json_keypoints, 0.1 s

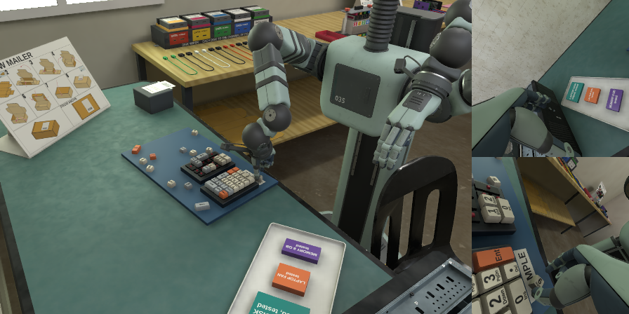R 395 -97 36, 0 -1 -100, -90 -44 0, 17, tips 13 19 105, 13 60 105, 6 36 62, -8 34 55. L 439 281 309, 0 0 -100, -100 0 0, 81, tips 13 10 103, 18 -89 104, 3 -89 105, -11 -90 102. Base. Camera 1069 532 686, -57 -62 -55, -74 67 2
{"right": {"points": [395.1, -95.2, 156.2, 412.1, -88.6, 36.2, 378.8, -104.9, 36.3], "thumb": [12.6, 18.6, 104.6], "index": [12.6, 60.1, 105.1], "middle": [5.6, 36.4, 62.1], "ring": [-8.1, 33.5, 55.0]}, "left": {"points": [439.4, 281.1, 429.2, 389.0, 281.1, 309.2, 489.6, 281.1, 309.1], "thumb": [12.6, 10.3, 103.3], "index": [17.8, -89.0, 104.3], "middle": [3.4, -89.5, 105.3], "ring": [-10.6, -90.1, 102.1]}, "base": [0.0, 0.0, 0.000]}

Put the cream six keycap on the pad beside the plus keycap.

{"right": {"points": [396.0, -95.5, 144.2, 409.9, -90.3, 24.1, 382.5, -103.8, 24.3], "thumb": [12.6, 23.7, 104.6], "index": [12.6, 56.1, 105.1], "middle": [5.6, 36.5, 61.5], "ring": [-8.1, 33.6, 54.4]}, "left": {"points": [440.0, 281.0, 428.9, 389.4, 281.2, 309.0, 490.0, 281.2, 308.8]}, "base": [-0.1, -0.2, 0.000]}
